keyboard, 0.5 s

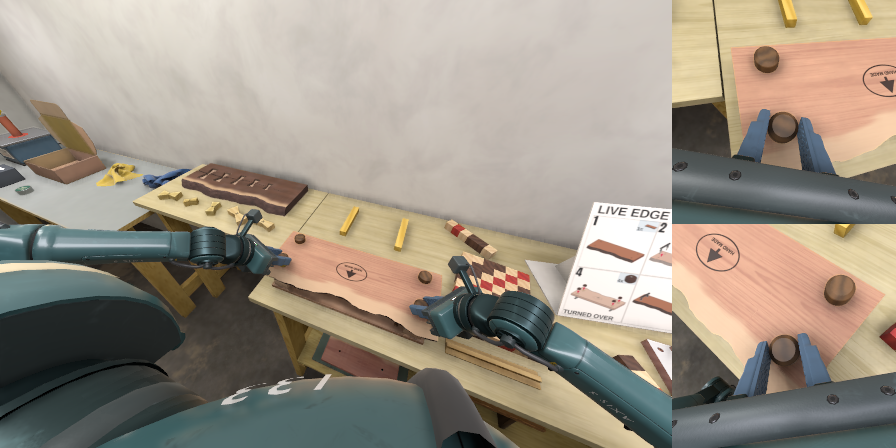R 195 473 259, -30 79 54, 87 0 49, 32. L -148 469 400, 48 73 49, 72 0 -70, 32. Base. Camera 577, 0 66 75, 100 0 0

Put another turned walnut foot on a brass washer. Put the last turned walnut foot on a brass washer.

R> d1 f1 x4 L> f6 x5
